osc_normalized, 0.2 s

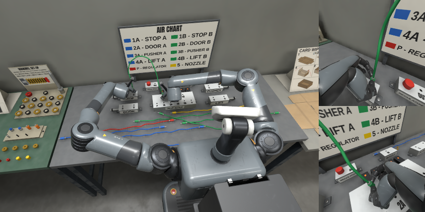R 574 129 52, 35 55 -76, 67 -71 -20, 0, tips 13 35 106, 25 56 110, 6 46 63, -14 43 56. L 650 320 63, 37 -54 -75, -74 -66 11, 1, tips 17 -33 108, 25 -56 110, 6 -46 63, -14 -43 57. Base. Camera -168 231 854, 63 -6 -77, -14 -99 -3

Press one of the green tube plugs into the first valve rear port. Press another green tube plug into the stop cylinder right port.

[0.000, 0.000, 0.000, 0.000, 0.000, 0.000, 1.00, 0.000, 0.000, 0.000, 0.000, 0.000, 0.000, 0.000, 0.000, 0.000, 0.000, 0.000, 0.000, 0.000, 0.000, 0.000, 0.000, 0.000, 0.000, 1.00, 0.000, 0.000, 0.000, 0.000, 0.000, 0.000, 0.000, 0.000, 0.000, 0.000, 0.000, 0.000, 0.000, 0.000, 0.000]
